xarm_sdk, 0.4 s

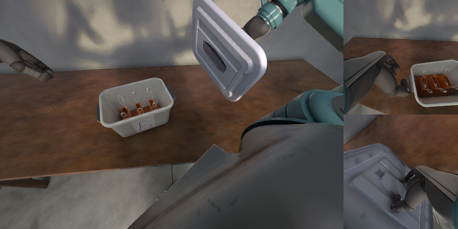R 355 -376 307, 27 92 -27, 16 -32 -93, 22, tips 17 21 106, 17 73 107, 6 44 70. L 564 22 304, -24 -44 -86, -96 0 27, 19, tips 17 -23 107, 17 -70 108, 6 -44 74. Base. Head -40 54. Camera 172 -47 491, 44 -38 -81, -65 -76 0
right.set_servo_cartesian([355.2, -375.5, 307.0, -106.3, -13.6, -12.1])
right.set_gripper_position(198)
right.move_thumb(16.7, 20.9, 106.3)
right.move_index(16.5, 72.9, 107.4)
right.move_middle(6.3, 43.7, 69.7)
left.set_servo_cartesian([563.7, 21.6, 304.5, 162.7, -25.2, -82.2])
left.set_gripper_position(171)
left.move_thumb(17.2, -22.6, 106.6)
left.move_index(17.2, -70.4, 107.5)
left.move_middle(6.2, -43.6, 74.2)
base.move(0.0, 0.0, 0.0)
head.move(-40.4, 54.3)

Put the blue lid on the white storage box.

right.set_servo_cartesian([416.4, -295.6, 328.4, -89.8, -17.3, -13.2])
right.set_gripper_position(169)
right.move_thumb(16.5, 23.4, 105.8)
right.move_index(16.7, 70.3, 106.6)
right.move_middle(6.3, 43.7, 69.3)
left.set_servo_cartesian([563.2, -5.9, 325.2, 152.7, -28.5, -63.3])
left.move_thumb(16.5, -22.3, 106.6)
left.move_index(17.2, -70.6, 107.6)
left.move_middle(6.2, -43.7, 74.8)
base.move(-0.1, -0.2, 0.0)
